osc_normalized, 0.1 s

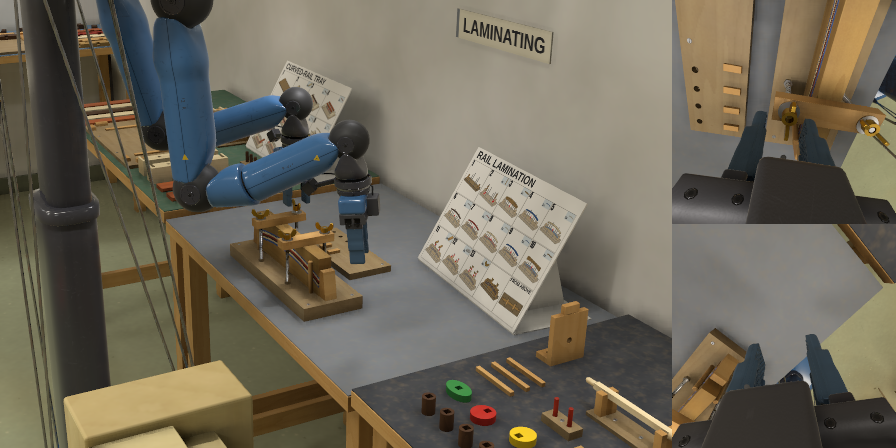R 336 -432 196, 8 -6 -99, -60 -80 1, 44. L 402 -22 164, 0 0 -100, -100 1 0, 36. Base. Camera -539 -1961 935, 44 82 -36, 88 -47 1

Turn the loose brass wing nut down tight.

[0.000, 0.000, 0.000, 0.000, 0.000, 0.000, 0.06, 0.059, 0.020, 0.001, 0.000, 0.000, 0.033, 0.24, 0.000, 0.000, 0.000]
